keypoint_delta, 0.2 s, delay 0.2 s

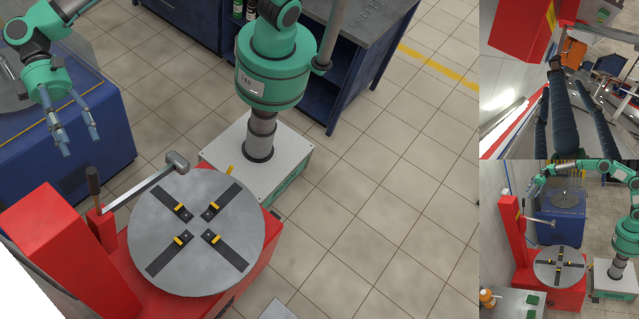R -333 724 506, 49 30 -82, 15 90 41, 75. Camera 2170, 5 84 55, 100 -6 0

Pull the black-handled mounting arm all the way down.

R509488479499499500500499499
